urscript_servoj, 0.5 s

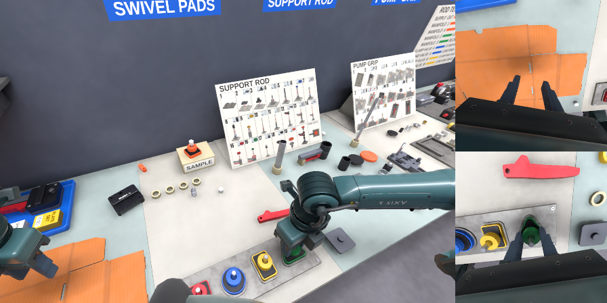R joints 62 64 -90 132 -116 80 -125, 300 -229 38, 0 -1 -100, 27 -96 1, 33. L joints 69 76 -79 128 -101 85 -138, 342 301 113, 2 0 -100, -18 -98 0, 44. Torso joints 383. Base. Camera 111 -19 541, 74 -18 -65, -23 -97 0
servoj([1.0833, 1.1186, -1.5710, 2.3073, -2.0298, 1.4000, -2.1846]) # right
rq_move(179) # right
servoj([1.2038, 1.3191, -1.3831, 2.2337, -1.7586, 1.4870, -2.4086]) # left
rq_move(152) # left
set_torso([0.383])
set_base([0.000, 0.000, 0.0000])

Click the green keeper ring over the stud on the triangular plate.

servoj([1.0910, 1.1242, -1.5634, 2.3144, -2.0128, 1.4105, -2.1855]) # right
rq_move(204) # right
servoj([1.2056, 1.3197, -1.3817, 2.2344, -1.7564, 1.4888, -2.4088]) # left
